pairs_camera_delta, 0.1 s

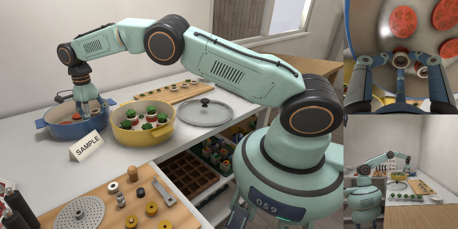R -313 17 740, 4 87 49, -24 -47 85, 40, tips 0 -28 146, 24 14 147, -24 14 147. Base. Camera 395, -4 -87 -48

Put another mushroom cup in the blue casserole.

position x=+0 y=+0 z=+0 rotation rx=+0.0 ry=-0.1 rz=+0.1 grip=+5 thumb thumb_x=+0 thumb_y=-3 thumb_z=+0 index index_x=+3 index_y=+2 index_z=+0 middle middle_x=-3 middle_y=+2 middle_z=+0 | base forward=+0 left=+0 turn_left=+0.0
